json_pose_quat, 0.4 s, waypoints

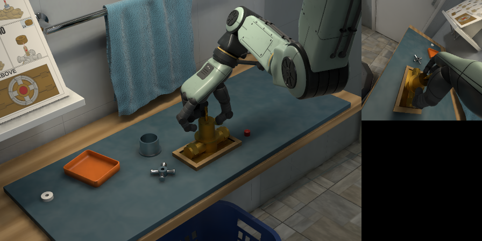R 448 -200 84, -1 0 -100, 57 82 -1, 32, tips 22 21 130, 22 91 130, 8 53 84, -13 51 74. Camera -98 792 814, 45 -72 -53, -87 -50 -6
{"arm": {"position": [0.448, -0.200, 0.084], "rotation": [0.005, -0.297, -0.955, 0.001], "gripper": 0.032, "thumb": [0.022, 0.021, 0.130], "index": [0.022, 0.091, 0.130], "middle": [0.008, 0.053, 0.084], "ring": [-0.013, 0.051, 0.074]}}

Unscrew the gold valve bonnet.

{"arm": {"position": [0.448, -0.202, 0.086], "rotation": [0.002, -0.576, -0.818, 0.001], "gripper": 0.030, "thumb": [0.022, 0.022, 0.128], "index": [0.022, 0.090, 0.130], "middle": [0.008, 0.052, 0.089], "ring": [-0.013, 0.049, 0.079]}}
